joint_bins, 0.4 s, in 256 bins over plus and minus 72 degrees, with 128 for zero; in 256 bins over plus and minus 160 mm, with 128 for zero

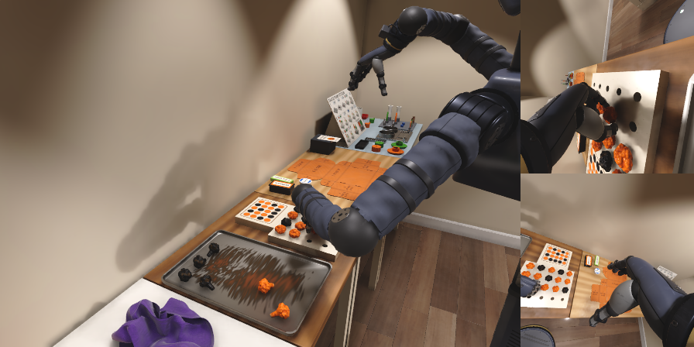R joints 120 15 -84 108 85 -96 93, 440 34 476, 0 0 -100, 100 0 0, 96, tips 15 -12 123, 21 106 124, 4 106 125, -13 107 122, -28 104 102. L joints 16 57 -42 103 93 -47 -104, 449 219 48, 49 -14 -86, 30 95 1, 21, tips 15 -21 124, 15 -71 125, 6 -44 68, -10 -42 60, -21 -40 54. Torso joints 838. Base. Camera -187 1017 673, 69 -60 -40, -66 -75 1

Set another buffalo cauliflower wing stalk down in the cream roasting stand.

128 128 128 128 128 128 128 255 128 128 128 128 128 128 128 128 128 128 128 128 128 128 128 128 128 128 127 128 128 127 74 128 133 128 128 123 128 128 128 127 128 128 128 128 128 128 128 128 128 128
